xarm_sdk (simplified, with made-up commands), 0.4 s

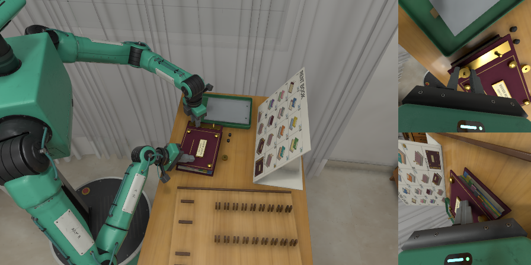R 524 -110 64, 82 12 -57, -56 -9 -82, 0. L 585 68 71, 1 -1 -100, 36 -93 1, 24. Base. Camera 436 -737 1014, 12 61 -78, 97 -23 -3
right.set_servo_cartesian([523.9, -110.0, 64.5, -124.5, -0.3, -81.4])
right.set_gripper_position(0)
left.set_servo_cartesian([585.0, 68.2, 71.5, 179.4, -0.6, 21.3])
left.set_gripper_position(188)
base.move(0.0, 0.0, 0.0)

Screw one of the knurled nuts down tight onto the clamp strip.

right.set_servo_cartesian([523.9, -110.1, 61.6, -124.9, -0.5, -81.4])
left.set_servo_cartesian([584.9, 68.2, 71.5, 180.4, -0.5, -35.3])
left.set_gripper_position(0)
base.move(-0.1, 0.1, 0.0)
